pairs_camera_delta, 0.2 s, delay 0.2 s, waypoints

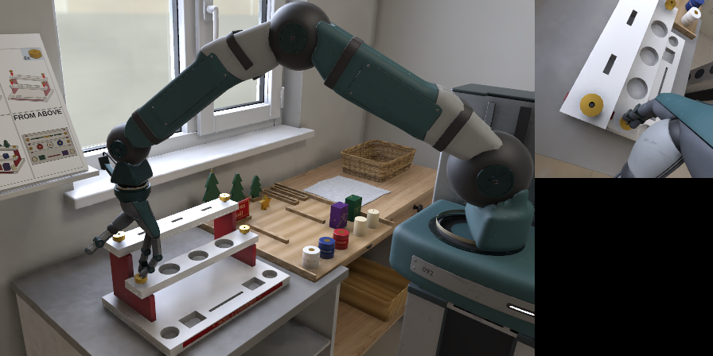R -289 159 908, -55 84 -1, 68 45 58, 96, tips 15 -12 123, 24 106 124, 7 105 125. Base. Camera 1439, 3 -94 -35

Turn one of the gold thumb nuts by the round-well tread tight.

position x=+3 y=-9 z=-9 rotation rx=+0.2 ry=-6.1 rz=-1.5 thumb thumb_x=+0 thumb_y=+0 thumb_z=+1 index index_x=+0 index_y=+0 index_z=+0 middle middle_x=-1 middle_y=+15 middle_z=-3 | base forward=+1 left=+0 turn_left=+0.0
